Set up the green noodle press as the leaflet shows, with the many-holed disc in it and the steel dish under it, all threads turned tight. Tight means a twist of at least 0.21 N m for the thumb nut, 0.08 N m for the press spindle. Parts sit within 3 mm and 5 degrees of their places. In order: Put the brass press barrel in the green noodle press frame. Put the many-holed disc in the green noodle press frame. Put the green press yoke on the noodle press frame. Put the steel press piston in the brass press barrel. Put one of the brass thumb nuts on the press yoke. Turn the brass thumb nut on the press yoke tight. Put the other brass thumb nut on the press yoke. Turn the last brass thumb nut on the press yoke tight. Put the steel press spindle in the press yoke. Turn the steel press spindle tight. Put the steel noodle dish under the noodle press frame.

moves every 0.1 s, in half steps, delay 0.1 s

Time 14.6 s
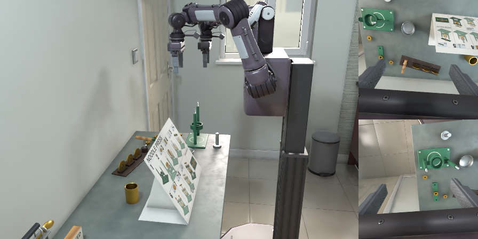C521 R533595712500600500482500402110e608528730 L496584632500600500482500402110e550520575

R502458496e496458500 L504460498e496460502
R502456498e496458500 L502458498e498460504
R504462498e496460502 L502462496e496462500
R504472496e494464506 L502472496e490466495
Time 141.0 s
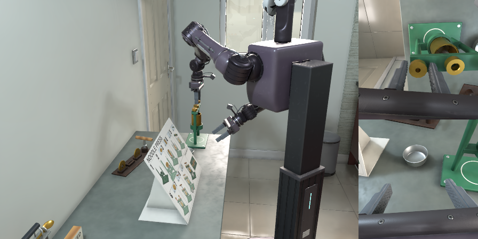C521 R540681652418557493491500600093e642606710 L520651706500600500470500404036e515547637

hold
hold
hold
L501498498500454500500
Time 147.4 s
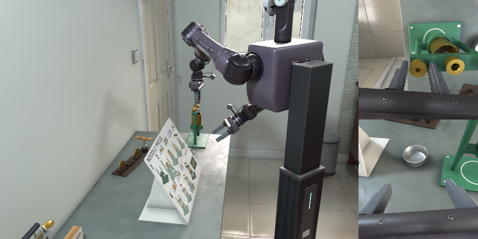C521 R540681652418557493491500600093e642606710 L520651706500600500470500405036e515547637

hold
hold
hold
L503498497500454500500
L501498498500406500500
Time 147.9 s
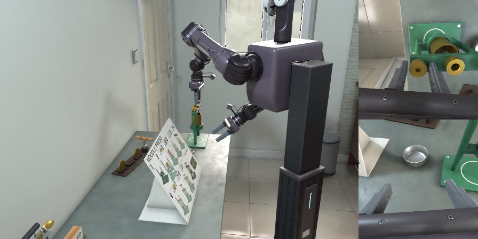C521 R540681652418557493491500600093e642606710 L520651706500600500475500403036e514548637

L500500497500390500500
L500498497500390500500
L501498496500390500500
L501498498500390500500
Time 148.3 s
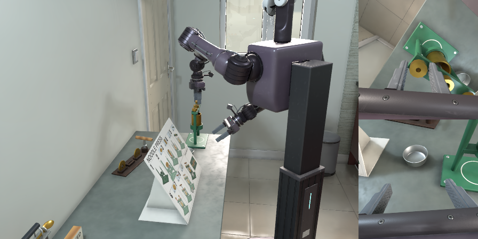C521 R540681652418557493491500600093e642606710 L520651706500600500554500416036e510554636

L503500497500392500500
L503500497500392500500
L501498498500390500500e497516503
L500498497500390500500e502508504
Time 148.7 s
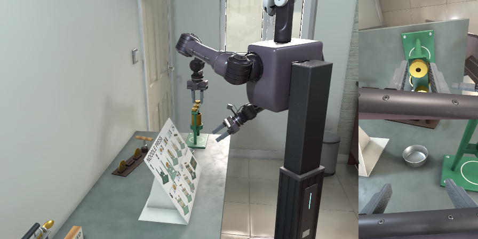C521 R540681652418557493491500600093e642606709 L521651706501600500599499483036e507559636

L503498497500390500500e505500504
L503500497500390500500
L501498498500390500500e505504507
L500500497500390500500e506498505
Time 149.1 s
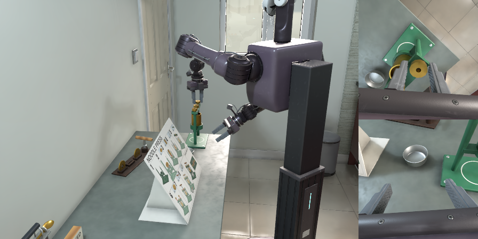C521 R540681652418557493491500600093e642606709 L521651706500600500578499562036e507560636

L503498497500390500500e505500504
L503498497500390500500e505506507
L501498498500390500500e505506507
L503498497500390500500e505504507
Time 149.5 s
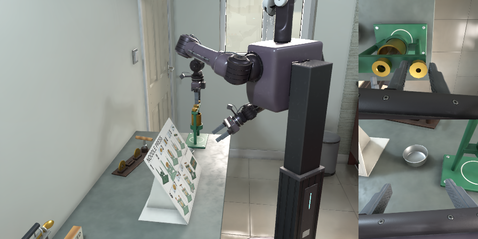C521 R540681652418557493491500600093e642606710 L520651706500600500506500600036e507560636

L501498496498390499500e505500504
L501500496500390500500e505506507
L501500498500390500500e505502504
L503498497500390500500e506498505
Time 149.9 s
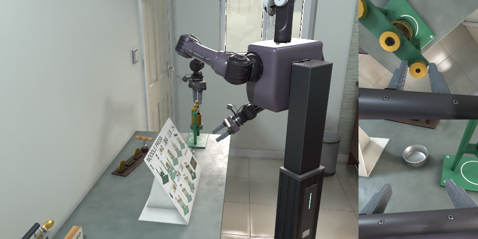C521 R540681652418557493491500600093e642606709 L521651706500600500430500571036e507560636

L503496497500390500500e505500504
L501498498500390500500e505502504
L500500497500390500500e503508505
L501498498500396500464e505506507
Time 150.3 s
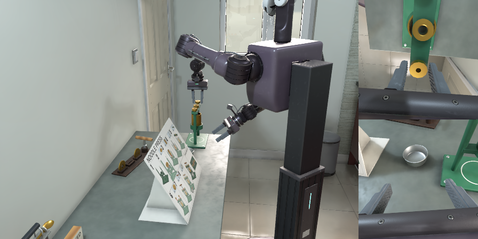C521 R540681652418557493491500600093e642606710 L520651706500600500400500496036e507560636

L503498497501430498500
L503498497501470498500
L501500496500496500500
L500498497500514500500
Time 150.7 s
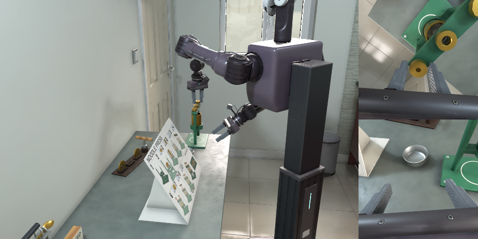C521 R540681652418557493491500600093e642606709 L521651706500600500411500455031e507561636

L500498497500554500500e514486509
L500498497500592500500
L501498498500608500500
L501498498502610501500e519474508
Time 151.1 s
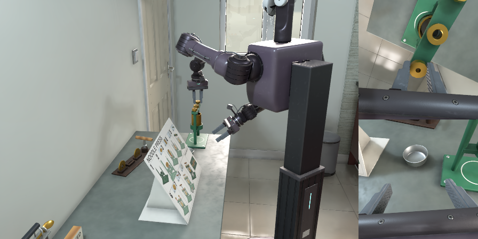C521 R540681652418557493491500600093e642606709 L521651706501600500400501502027e508557636

L501498498502610501500
L500498497502610501500e513486506
L500498497502610501500e506500505
L500498497502610501500e503504505
